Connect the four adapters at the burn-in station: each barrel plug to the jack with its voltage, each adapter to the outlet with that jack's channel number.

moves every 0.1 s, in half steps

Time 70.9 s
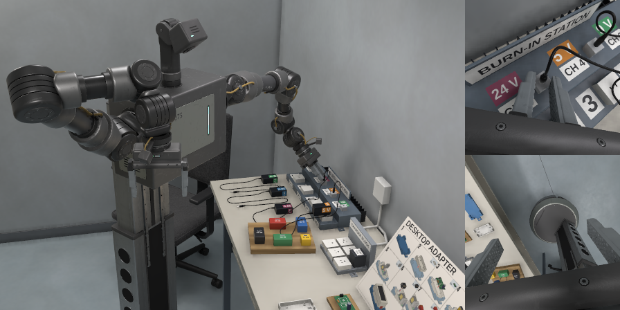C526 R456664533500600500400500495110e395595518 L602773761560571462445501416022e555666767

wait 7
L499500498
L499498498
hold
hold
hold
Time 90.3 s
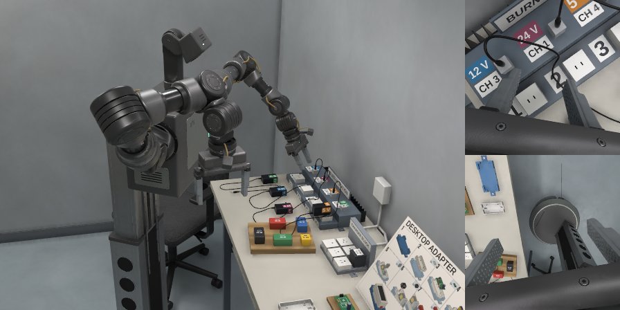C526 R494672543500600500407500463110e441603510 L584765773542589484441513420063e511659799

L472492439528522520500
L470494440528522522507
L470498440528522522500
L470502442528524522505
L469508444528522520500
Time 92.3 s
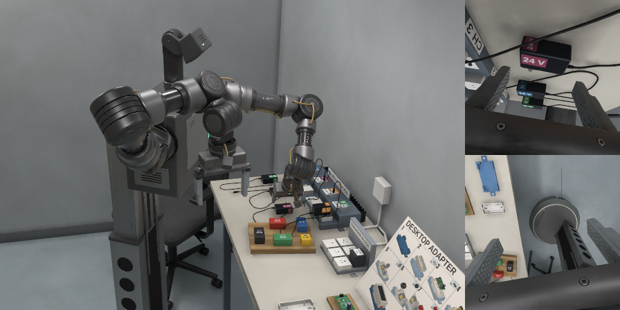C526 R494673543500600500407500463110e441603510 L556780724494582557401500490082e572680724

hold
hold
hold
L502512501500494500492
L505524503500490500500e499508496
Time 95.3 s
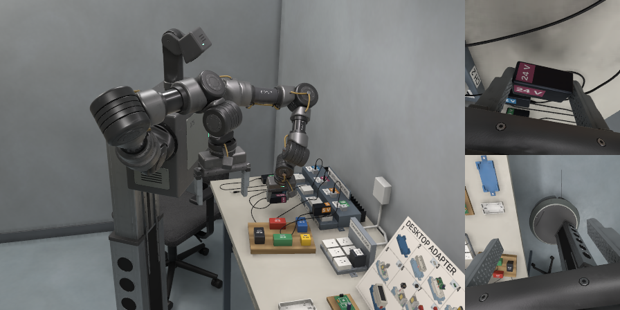C526 R494673543500600500407500463110e441603510 L548779728494593537401501484069e569675740

L434472534457498493500e403488691
L436482541457498493500e364498699
L440484547457498493500e325492694
L445484558459498494500
L453486566459498492500
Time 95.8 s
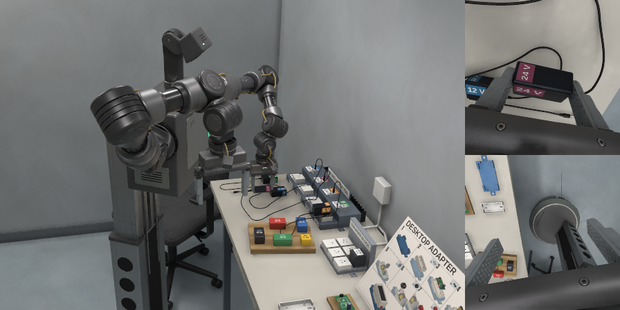C526 R494672544500600500407500463110e441603510 L533774739499600501402500482069e534671786

L463490574459500492500
L472492582458500490500
L480496590458500490500
L488498598458498490500e376462522
L500496595459498492500e421482508
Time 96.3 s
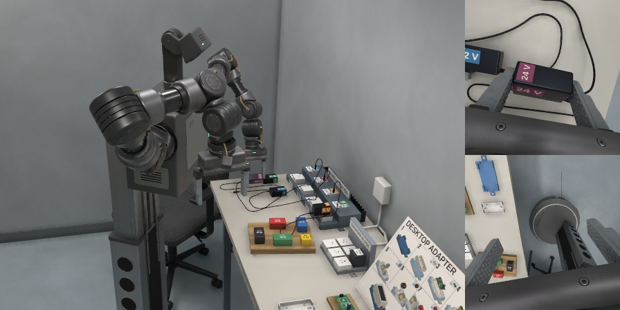C526 R494672543500600500407500463110e441603510 L527773761507594466402501481069e491658803

L515494589457498493500e462498504
L540490576459500492500
L564486562461500492500
L592482542461498492500
L604480527463498493500
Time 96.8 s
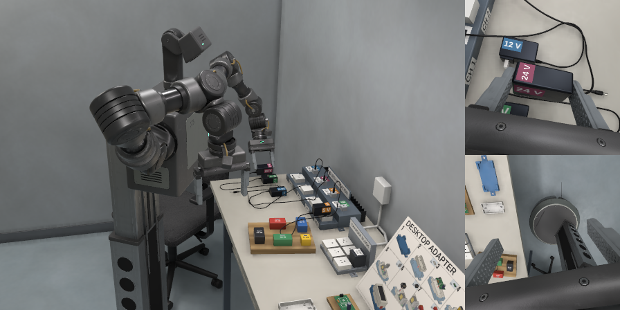C526 R494672543500600500407500463110e441603509 L541770777514575436402500480069e493661803

L580484514476500496500
L545490507487500497500
L523494502493498498500e528504495
L521494501494498500500
L521496501494500500500
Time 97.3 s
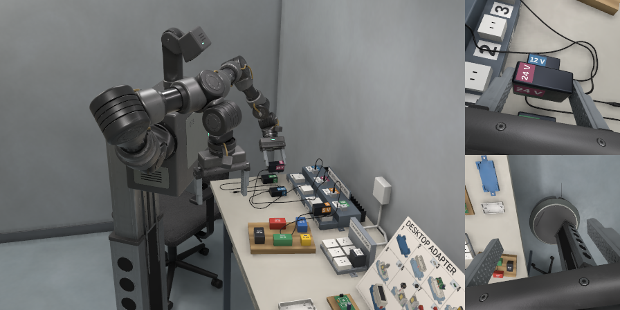C526 R494672543500600500407500463110e441603509 L552767778515568428402500479069e505665800

L525496502493500498500
L525496502493500498500
L526494506
L527494509498498499500
L526494504495498497500e537528482
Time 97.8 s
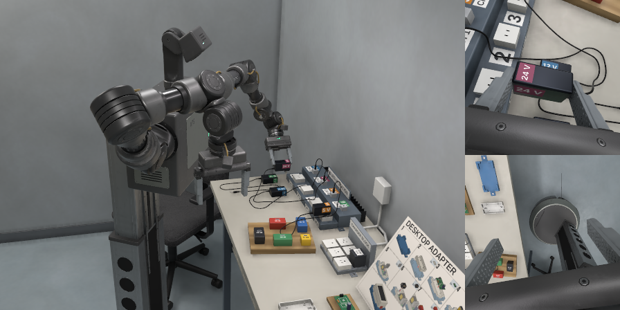C526 R494672543500600500407500463110e441603509 L559766780516565426402500479069e513667798

L520496497491500498500e532546481
L519500493490502501500e519554485
L524500498492500500500e507552488
L525502502494500500500e501550489
L523504502495500497500e497550490
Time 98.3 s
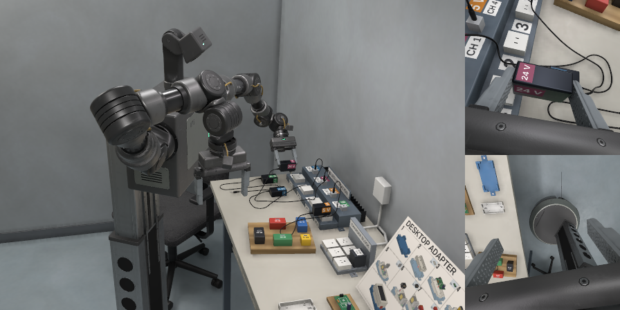C526 R494672543500600500407500463110e441603510 L565767780516560421402499480069e518679794

L525502502495500497500
L525502502496498499500
R500500500 L533508506496498499500
L541518508
L533518506
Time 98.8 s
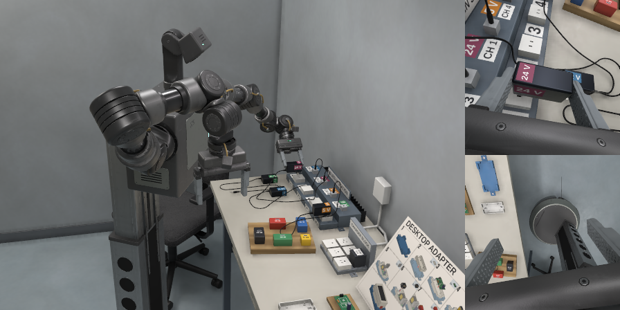C526 R494672543500600500407500463110e441603510 L573769781517557420402500479069e518691790

L519508501
L506500500
hold
hold
L498504501498500501500
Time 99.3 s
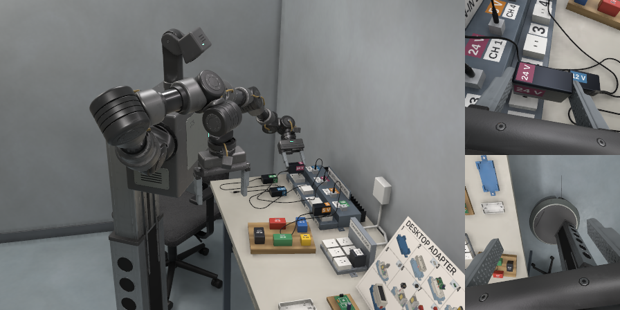C526 R494672543500600500407500463110e441603510 L574770781517557420402500479069e519694789

L496506501
L498508499498500501500
L500508500
L499510498
L498510501
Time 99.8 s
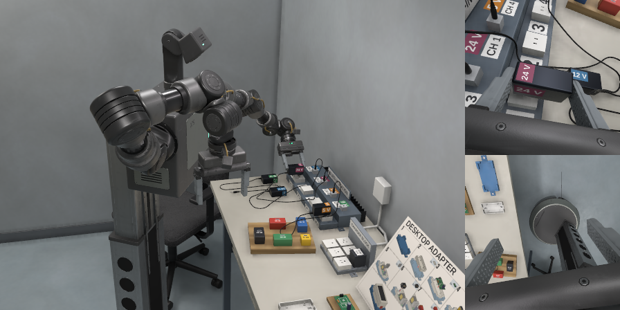C526 R494672543500600500407500463110e441603510 L574772781517556419402499479069e519697787

hold
hold
L500502500
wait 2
L500508500501500504500
L502516499503500505500
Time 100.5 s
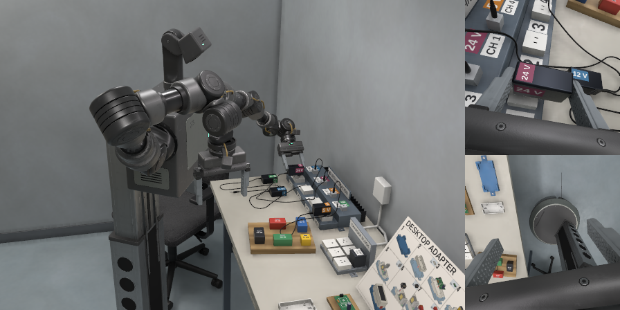C526 R494673543500600500407500463110e441603510 L574773781517556419402499479069e519698787

L502522499
L500526500
L500526500
L500532500
L501538498504500507500
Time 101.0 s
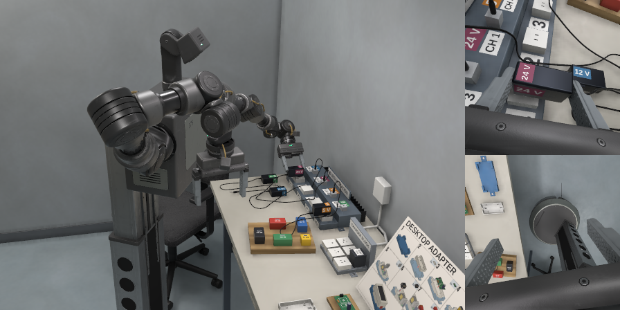C526 R493673542500600500407500463110e441603510 L574775781517556419402501479069e520702784

L501542498505500511500
hold
hold
L502520499502500506500e501506496
L500508500499500502500e495496503
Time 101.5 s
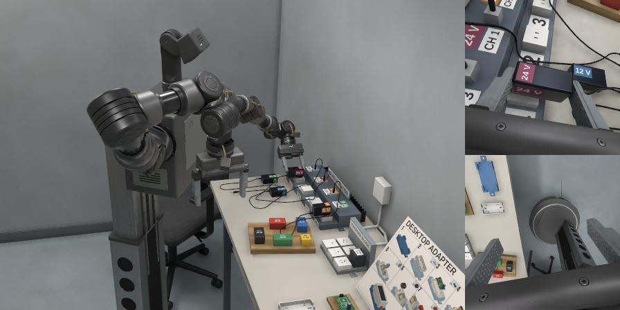C526 R493673543500600500407500463110e441603510 L574776781517557419402500480069e520704783

L500500500e494490508
L500498500498500501500
L500496500
hold
hold
L500496500500500500513
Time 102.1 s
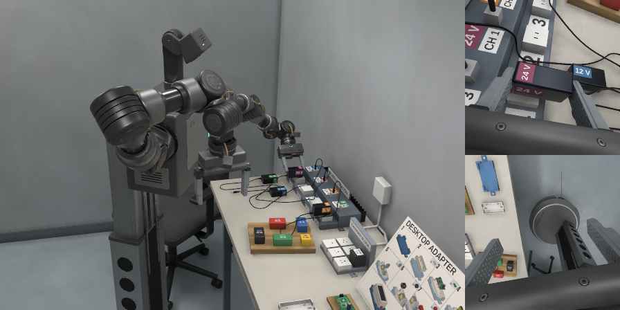C526 R494672543500600500407500463110e441603510 L574776781516557419402499480069e519702785

hold
L500498500
hold
hold
hold
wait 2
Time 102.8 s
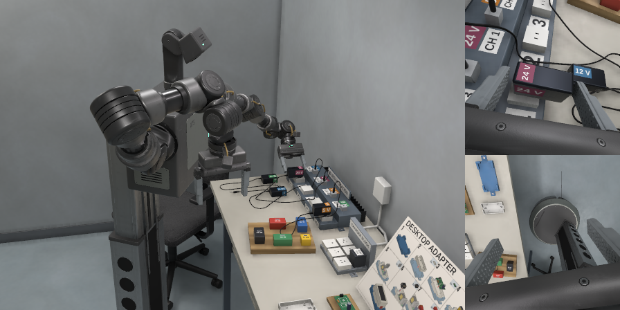C526 R494672543500600500407500463110e441603510 L574775781516557419402499480082e519702785

Le499492504
Le501480510
Le502470514
Le504470514
Le503472512
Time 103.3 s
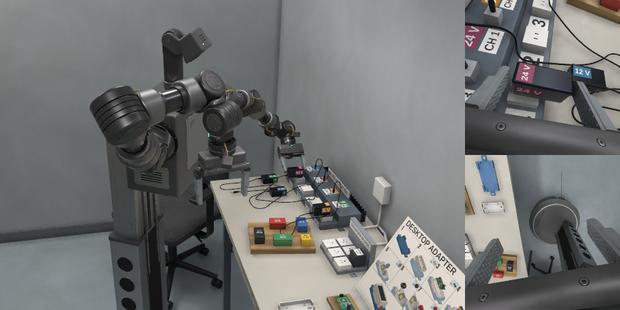C526 R494672543500600500407500463110e441603510 L574775781516556419402499480082e520697787

L501492502e502464514
L500464508507498504500e501428529
L503444505511494510500e499396535
L512450476507482521500e503396528
L520474441501472529500
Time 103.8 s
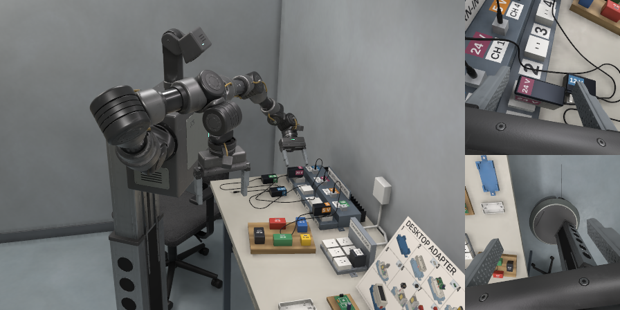C526 R494672543500600500407500463110e441603510 L576767779517562423404491472082e520679793

L523494415499466537500
L519510404501466543500
L506520397508470546500
L489526395514476546500
L471530398520484546500
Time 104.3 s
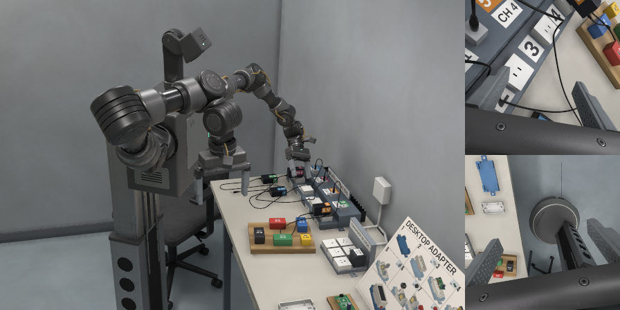C526 R494672544500600500407500463110e441603510 L577771754512572431424462447082e521671794

L455532404527490547500
L442530418532498545500
L434528437537504540500
L429524456542512535500
L429520475543518530500
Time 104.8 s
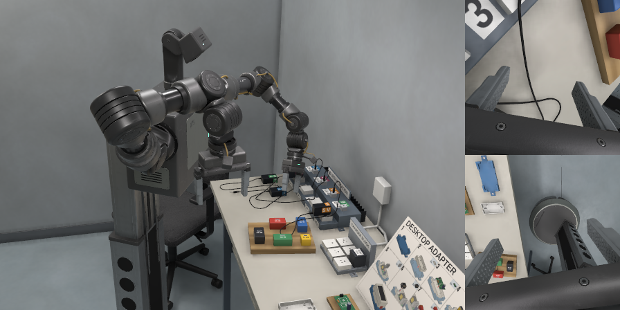C526 R494673543500600500407500463110e441603510 L561778738483589457438457435082e529673789

L434514494546522525500
L442510509547526521500
L453506525545530515500
L464502536544532511500
L477500545545534507500e549504456
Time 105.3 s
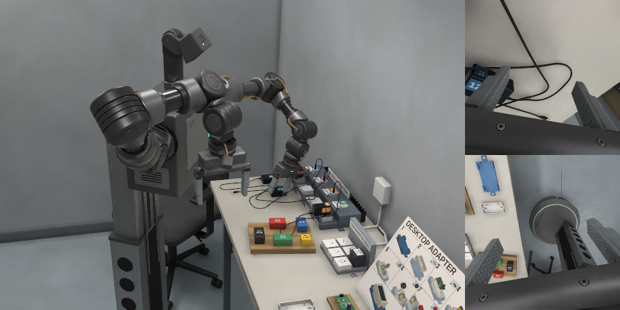C526 R494673543500600500407500463110e441603510 L549779742466594500427473437082e541677780

L488498549544536503500e553496451
L501494551541538500500e556488446
L510492555541540498500e555488442
L520490555538540496500e553486441
L524492552536538495500e550490437
